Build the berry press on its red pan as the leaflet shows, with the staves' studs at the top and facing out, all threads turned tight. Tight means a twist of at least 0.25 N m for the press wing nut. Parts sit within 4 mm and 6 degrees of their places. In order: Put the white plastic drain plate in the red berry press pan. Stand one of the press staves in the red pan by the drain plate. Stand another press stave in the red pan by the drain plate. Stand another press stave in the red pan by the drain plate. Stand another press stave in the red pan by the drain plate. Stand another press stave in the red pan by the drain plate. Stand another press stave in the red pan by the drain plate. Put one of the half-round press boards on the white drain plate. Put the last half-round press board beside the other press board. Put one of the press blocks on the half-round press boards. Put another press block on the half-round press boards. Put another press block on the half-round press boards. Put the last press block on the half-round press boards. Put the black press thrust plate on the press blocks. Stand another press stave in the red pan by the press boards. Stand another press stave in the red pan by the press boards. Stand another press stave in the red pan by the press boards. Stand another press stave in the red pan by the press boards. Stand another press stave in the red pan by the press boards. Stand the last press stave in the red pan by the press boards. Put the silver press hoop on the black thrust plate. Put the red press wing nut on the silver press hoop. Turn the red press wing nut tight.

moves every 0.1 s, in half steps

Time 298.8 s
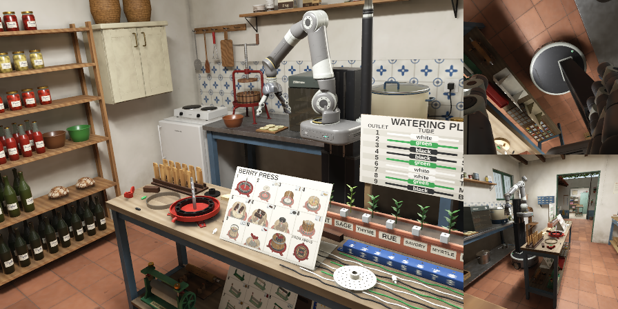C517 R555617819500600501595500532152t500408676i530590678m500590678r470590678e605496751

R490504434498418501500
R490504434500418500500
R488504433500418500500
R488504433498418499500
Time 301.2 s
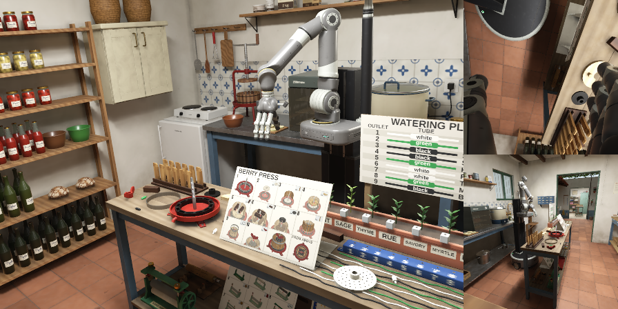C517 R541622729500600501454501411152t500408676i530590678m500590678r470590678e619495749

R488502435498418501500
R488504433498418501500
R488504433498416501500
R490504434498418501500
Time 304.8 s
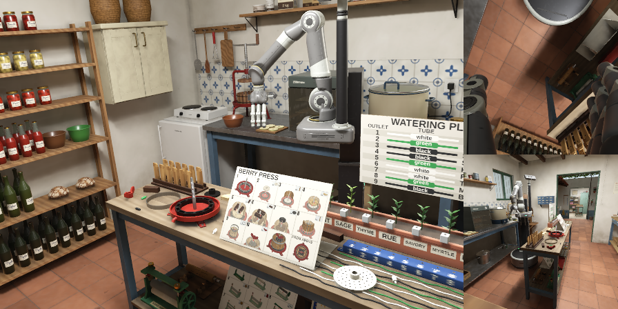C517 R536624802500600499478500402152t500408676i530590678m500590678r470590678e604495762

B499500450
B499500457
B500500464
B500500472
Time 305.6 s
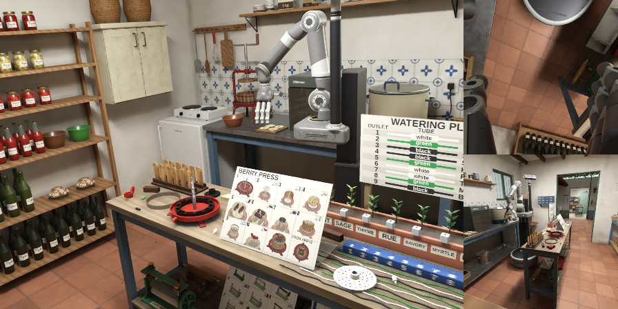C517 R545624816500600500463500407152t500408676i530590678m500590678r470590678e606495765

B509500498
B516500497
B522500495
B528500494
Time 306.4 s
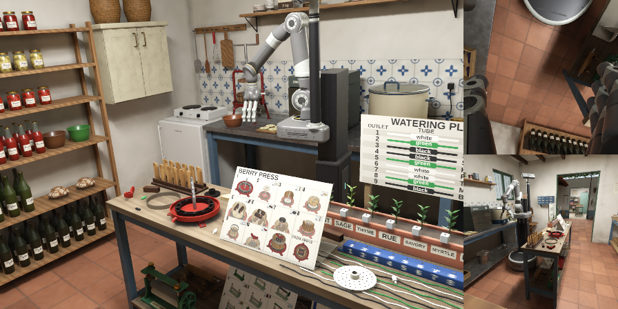C517 R526624833500600500460500409152t500408676i530590678m500590678r470590678e587495779

B552499487
B557499488
B560499487
B563499486
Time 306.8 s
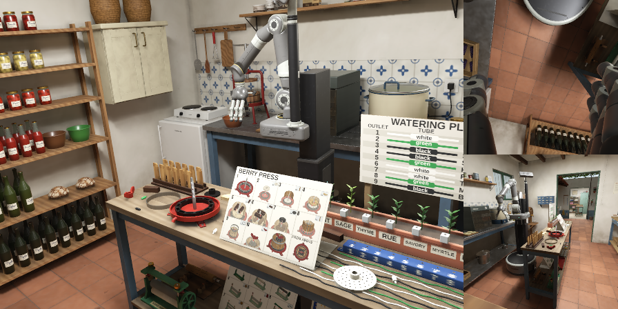C517 R508624851500600500456500410152t500408676i530590678m500590678r470590678e567495794

B566499485
B568499484
B570499484
B571499484
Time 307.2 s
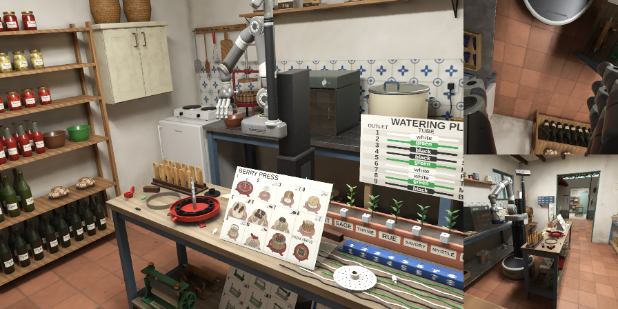C517 R487624873500600500451500413152t500408676i530590678m500590678r470590678e544495813

B572499483
B572499483
B571499484
B570499484
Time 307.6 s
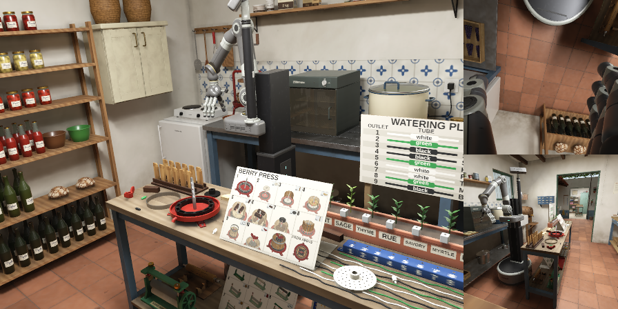C517 R466624898500600499447500415152t500408676i530590678m500590678r470590678e520495835

B569499484
B566499484
B564499485
B561499486
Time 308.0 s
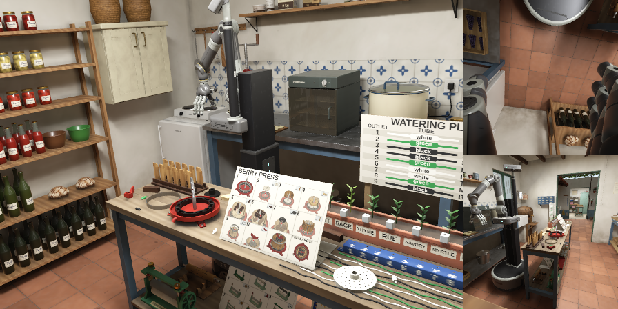C517 R449624921500600499443500418152t500408676i530590678m500590678r470590678e499495856

B558499487
B554499488
B550499489
B545499490
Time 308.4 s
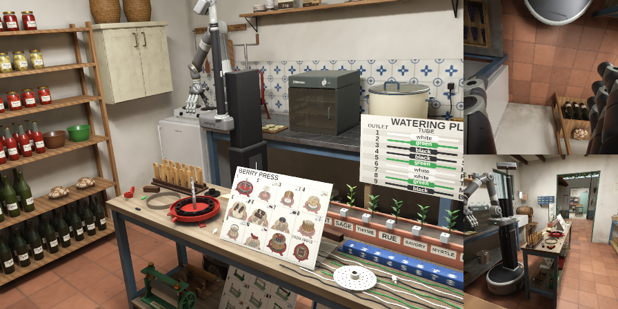C517 R436624941500600499440500420152t500408676i530590678m500590678r470590678e483495874

B540499491
B535500493
B530500494
B524500494
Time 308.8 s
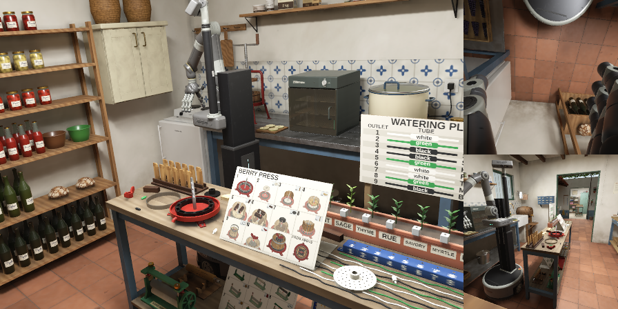C517 R428624953500600499438500422152t500408676i530590678m500590678r470590678e472495886

B518500495
B512500497
B506500498
hold
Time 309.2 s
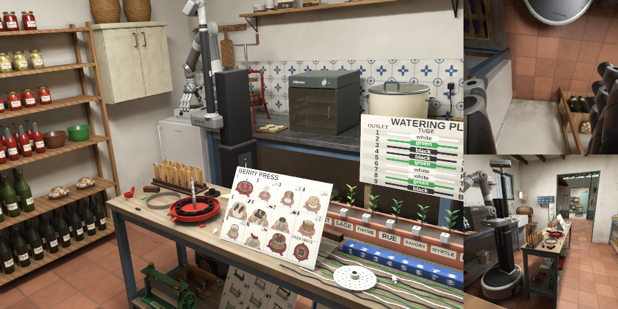C517 R425624957500600499437500422152t500408676i530590678m500590678r470590678e468495891

hold
hold
hold
B501500502
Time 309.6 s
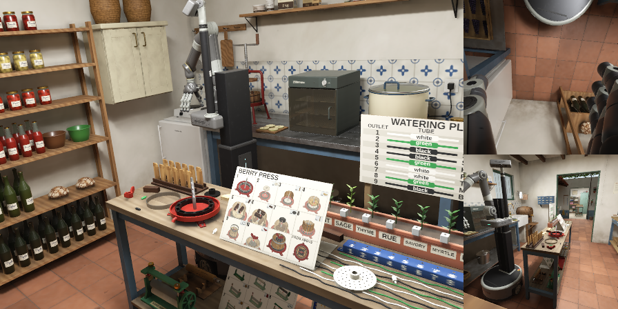C517 R425624957500600499437500422152t500408676i530590678m500590678r470590678e469495891

B506500512
B513500528
B517501537
B515501534
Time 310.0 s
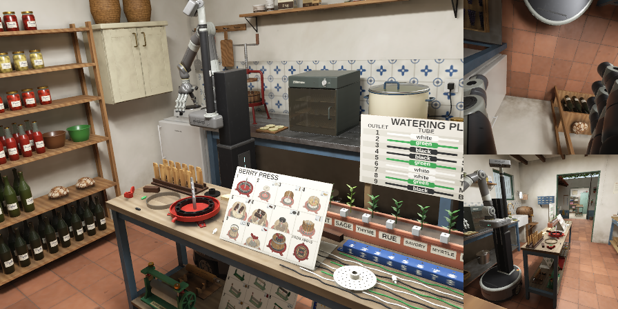C517 R414624956500600499444500417152t500408676i530590678m500590678r470590678e464495893

R500500498 B508500518
R504498498 B504500506
R504498500 B506500507
B512500514
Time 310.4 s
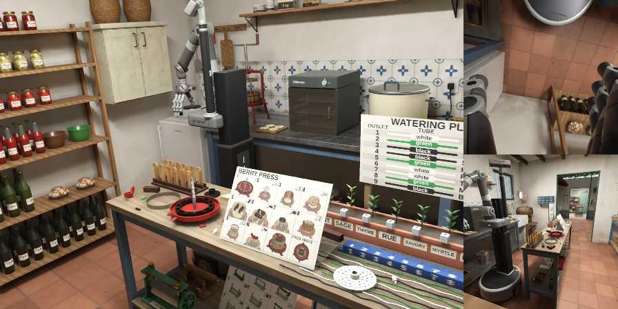C517 R411624955500600500446500416152t500408676i530590678m500590678r470590678e461495895

B518500521
B524501528
B529501535
B534501540
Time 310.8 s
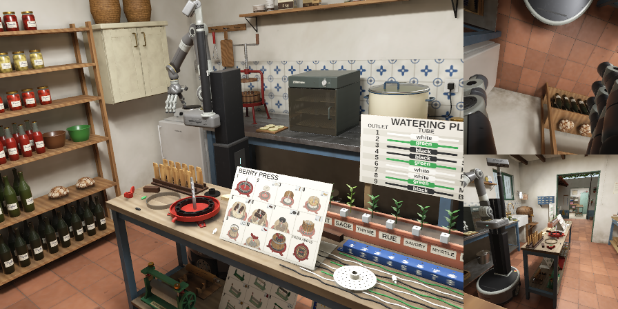C517 R394624956500600500455500411152t500408676i530590678m500590678r470590678e452495900

B539502546
R498500500 B543502552
B547502555
B552503560
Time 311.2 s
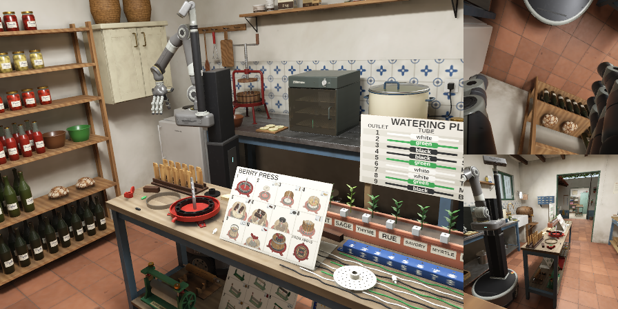C517 R366624953500600500470500405152t500408676i530590678m500590678r470590678e434495907

R498500500 B555503566
B558504568
B561504572
B564505574
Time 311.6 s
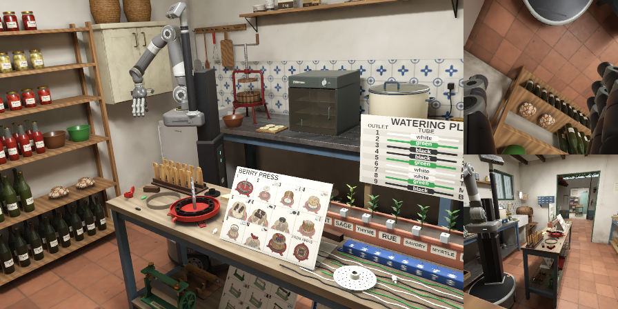C517 R335624944500600500489500401152t500408676i530590678m500590678r470590678e407495912

B566505577
R499500497 B568505578
B569505580
B569506581
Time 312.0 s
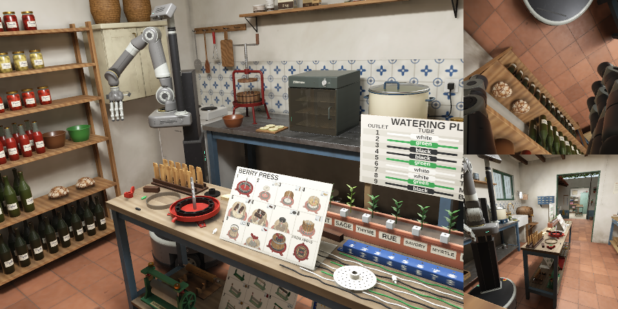C517 R294624921501600500517500401152t500408676i530590678m500590678r470590678e376495911

B569506581
B569505580
B569505579
B568506579
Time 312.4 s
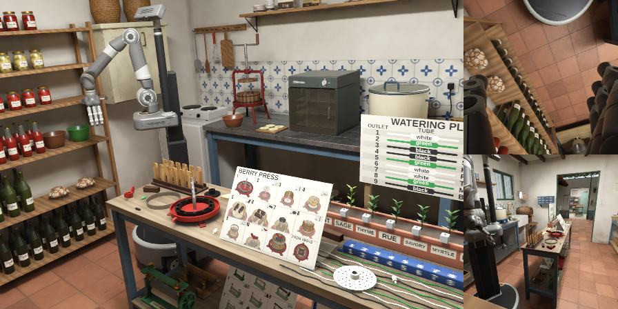C517 R263624891501600500541500409152t500408676i530590678m500590678r470590678e346495902

B566505578
R502500499 B564505573
B561505571
B558505568
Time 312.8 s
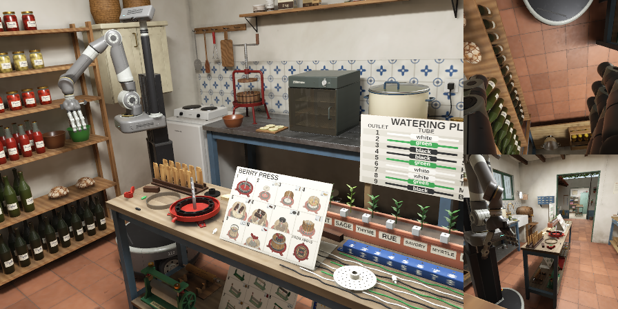C517 R245624862501600500559500420152t500408676i530590678m500590678r470590678e320495887

B555504563
B552504559
B548504556
B544503549
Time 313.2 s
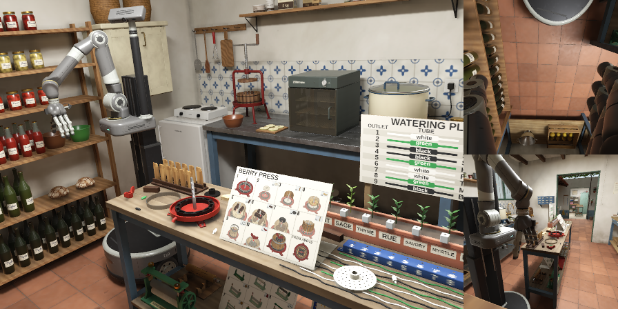C517 R233624827501600500575500434152t500408676i530590678m500590678r470590678e302495870

B539502542
R500500502 B534502537
B529502532
B524501525
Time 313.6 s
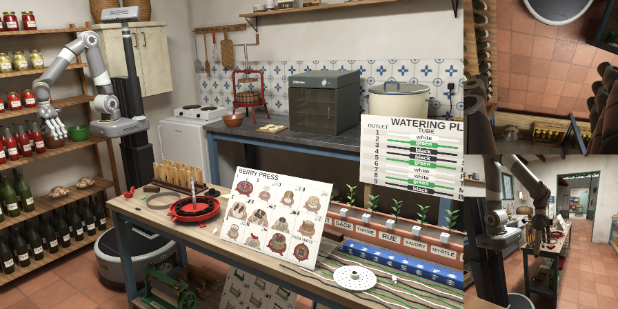C517 R230624807501600500583500444152t500408676i530590678m500590678r470590678e292495857

B518501517
R498498504 B513501512
B508501507
hold
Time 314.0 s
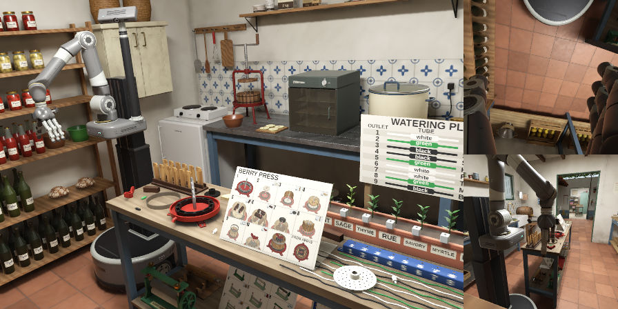C517 R228624802501600500585500447152t500408676i530590678m500590678r470590678e289495852

hold
hold
hold
hold
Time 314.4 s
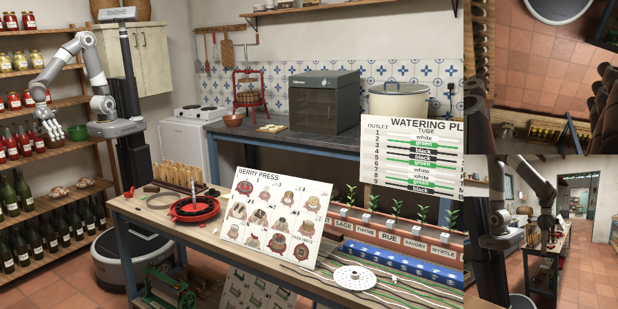C517 R228624802500600500584500446152t500408676i530590678m500590678r470590678e289495852

hold
hold
hold
B501500500
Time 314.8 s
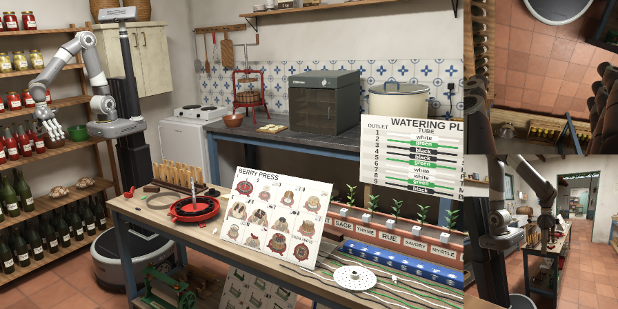C517 R228624801500600500585500447152t500408676i530590678m500590678r470590678e289495852

B507500501
B517500502
B527500501
B536500498
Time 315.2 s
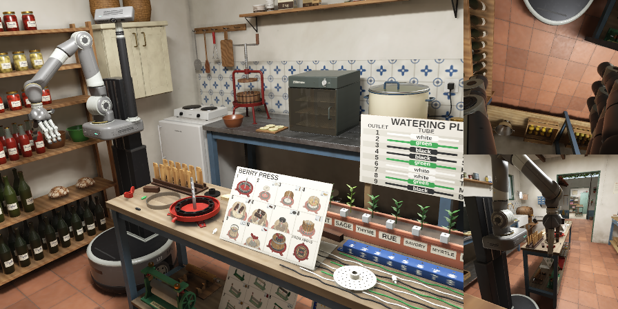C517 R224624793500600500586500449152t500408676i530590678m500590678r470590678e285495846

B544499500
B552499502
B558499505
B562499507
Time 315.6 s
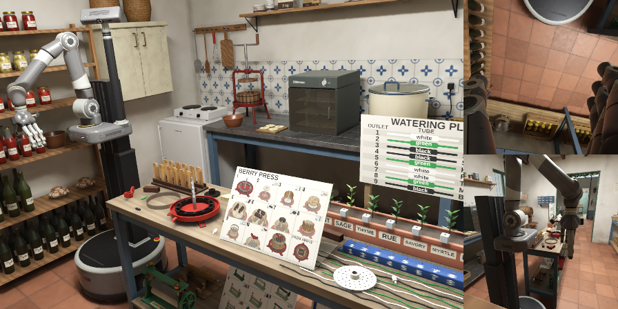C517 R210624773500600500587500451152t500408676i530590678m500590678r470590678e270495829

B565499509
B566499511
B565499512
B562499513
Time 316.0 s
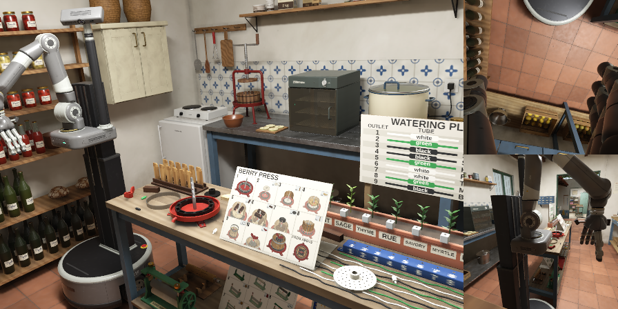C517 R194624748501600500589500453152t500408676i530590678m500590678r470590678e253495806

B558500513
B553500512
B546499509
B538499508
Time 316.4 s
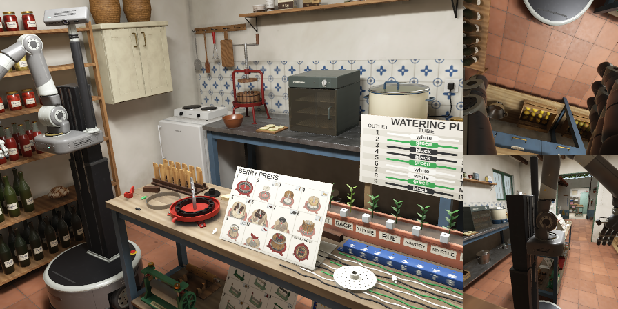C517 R183624728501600501590500456152t500408676i530590678m500590678r470590678e239495786

B529499509
B518499507
B508499504
hold
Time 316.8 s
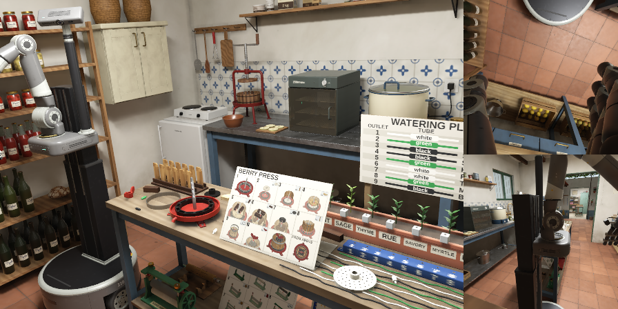C517 R180624721501600500590500457152t500408676i530590678m500590678r470590678e234495779

hold
hold
hold
B503500502
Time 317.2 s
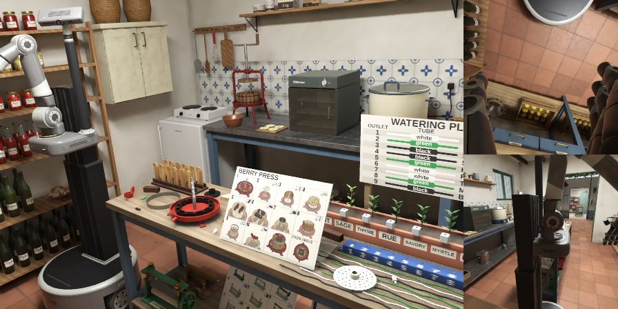C517 R180624721500600500591500457152t500408676i530590678m500590678r470590678e234495779

B514500509
B528500518
B536501526
B532501526
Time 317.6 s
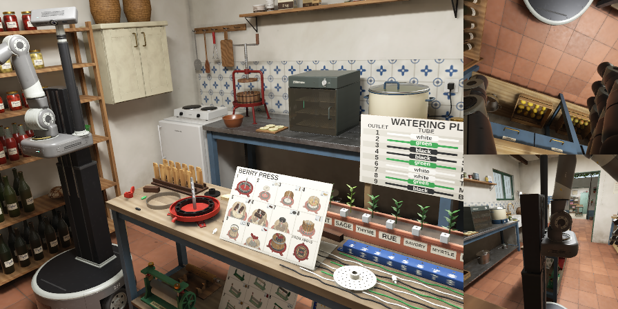C517 R177624707501600500593500462152t500408676i530590678m500590678r470590678e229495769

B519501515
B507500505
B505500503
B510500507
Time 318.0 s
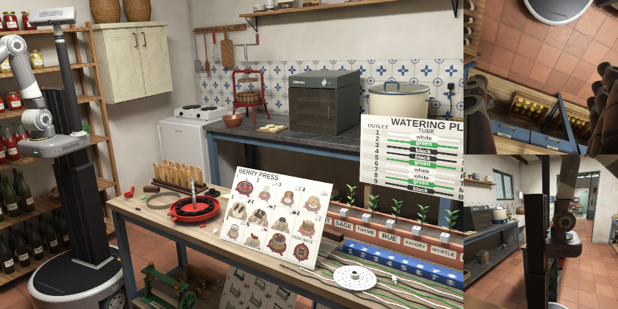C517 R177624702500600500594500465152t500408676i530590678m500590678r470590678e227495764

B516501514
B521501520
B526501524
B531501528
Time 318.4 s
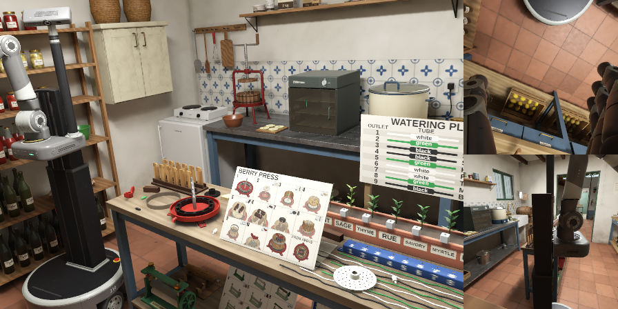C517 R178624691500600500595500470152t500408676i530590678m500590678r470590678e223495755

B536501533
B540502538
R502500498 B544502542
B548502544
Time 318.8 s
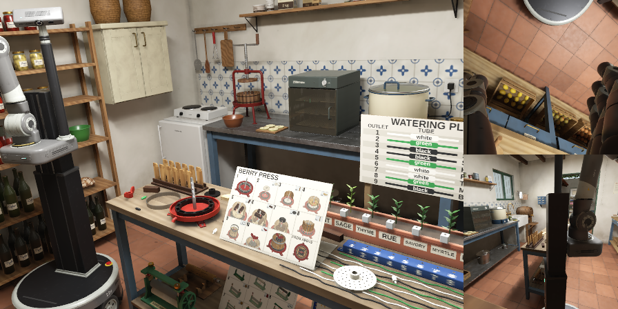C517 R181624666500600500598500483152t500408676i530590678m500590678r470590678e219495738

B552503547
B556503551
B559503553
B562504556
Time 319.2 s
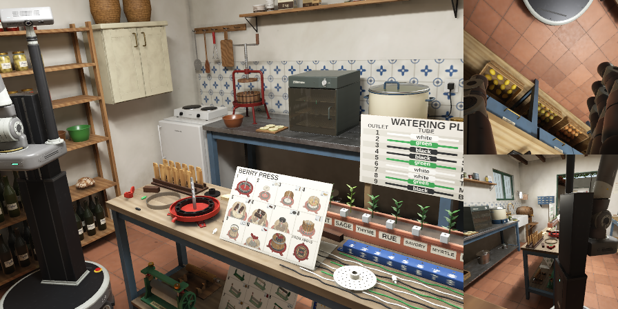C517 R191624635500600500600500499152t500408676i530590678m500590678r470590678e215495713

B565504559
B567504560
B568504563
B570505564
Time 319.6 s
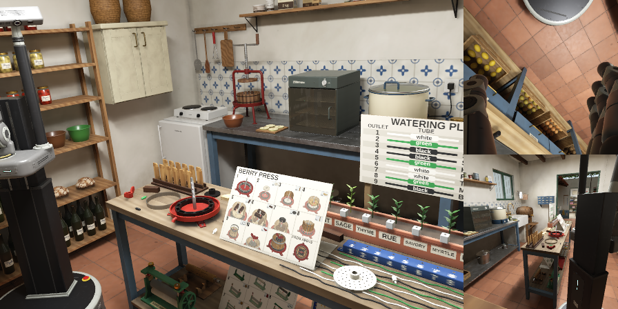C517 R208624601500600500598500519152t500408676i530590678m500590678r470590678e217495683

B571505565
B572505565
B572505565
B573505566
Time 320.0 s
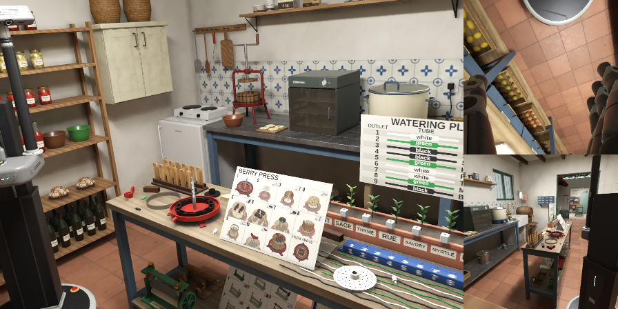C517 R233624568500600501592500539152t500408676i530590678m500590678r470590678e225495651

B572505565
B571505565
B570505564
B569505562
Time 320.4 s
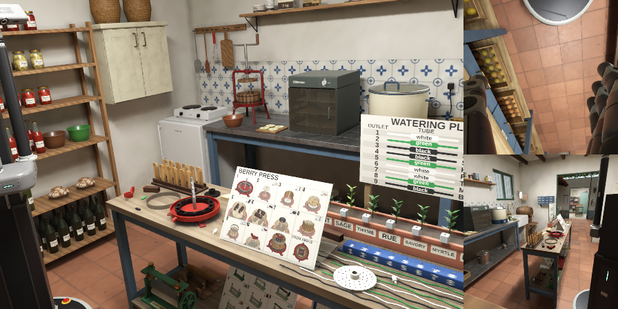C517 R265624543500600501582500557152t500408676i530590678m500590678r470590678e239495621

B567504560
B565504558
B562504557
B559504553
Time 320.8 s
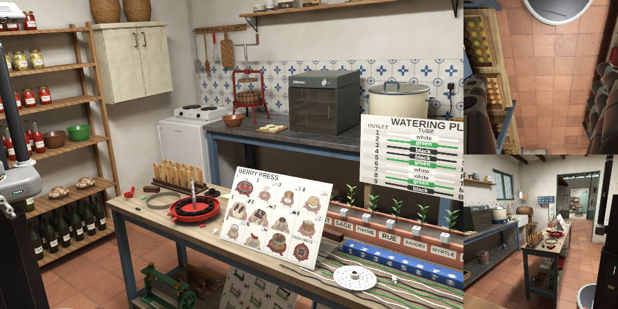C517 R297624525500600501570500572152t500408676i530590678m500590678r470590678e258495598

B556503549
B552503545
B549503543
B545502538
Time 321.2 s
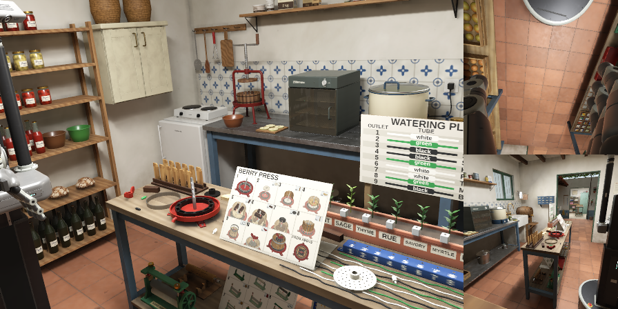C517 R325624516500600501558500581152t500408676i530590678m500590678r470590678e276495581

B541502533
B536501530
B531501525
B527501522
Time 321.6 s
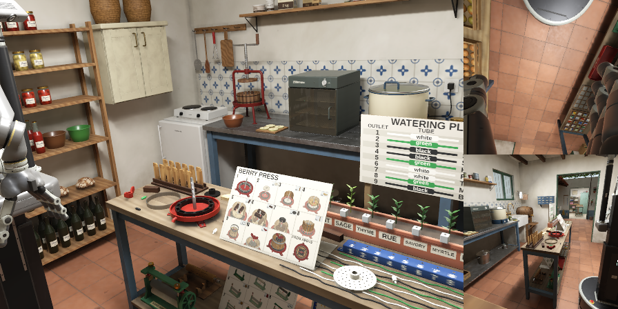C517 R342624513500600501551500586152t500408676i530590678m500590678r470590678e290495572

R498500500 B522501517
R498500498 B517500511
B511500508
B506500506
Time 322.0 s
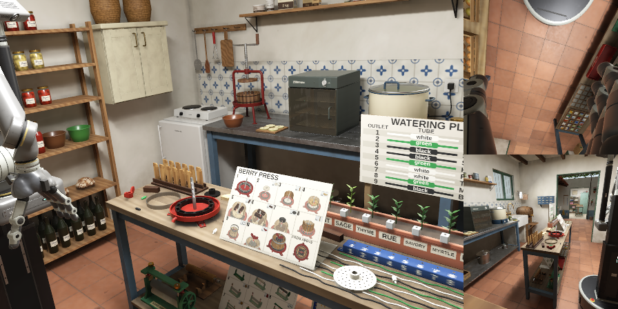C517 R352624510500600501547500588152t500408676i530590678m500590678r470590678e297495567

hold
hold
B500500500
B505500502
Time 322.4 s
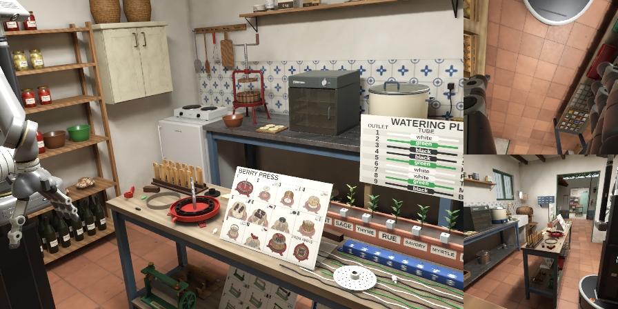C517 R352624510500600500547500588152t500408676i530590678m500590678r470590678e297495567

B515500506
B528500510
B539500511
B548500515
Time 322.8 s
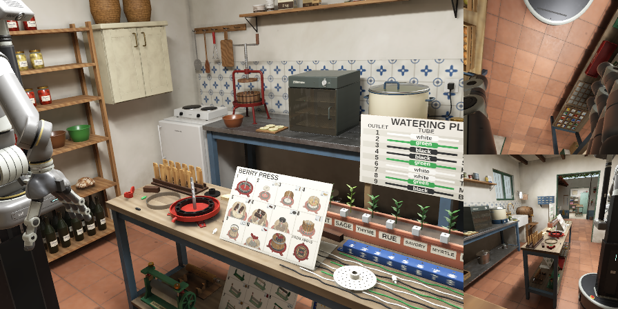C517 R364624506500600500543500590152t500408676i530590678m500590678r470590678e307495561

B555501519
B560501522
B562501522
B561501523
